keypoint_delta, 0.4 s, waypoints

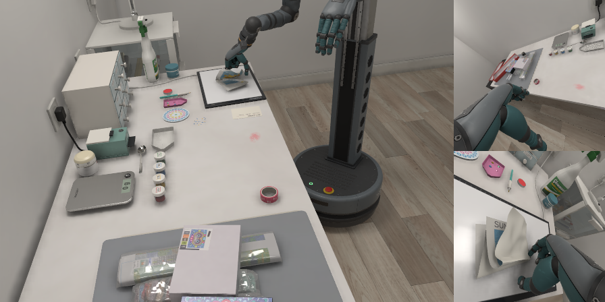R -11 692 1533, 17 98 9, -94 14 31, 31, tips 15 15 124, 15 77 125, 6 44 73, -10 40 65, -21 39 59. L 250 410 1065, 0 100 0, 62 0 79, 96, tips 15 12 123, 21 -106 124, 4 -106 125, -13 -107 122, -28 -104 102. Camera 1459, -5 58 82, 100 9 0

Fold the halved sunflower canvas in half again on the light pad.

R500500500504500499495501502t500500500i500503501m500500501r500500502l500500502 L500500500500500500500500500
